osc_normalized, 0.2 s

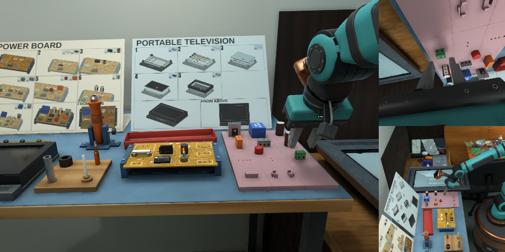R 596 -20 42, 49 -6 -87, 13 99 0, 32. Camera 59 294 283, 94 -12 -33, -13 -99 -2

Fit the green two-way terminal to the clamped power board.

[0.000, 0.000, -0.057, 0.000, 0.000, 0.000, 0.43]
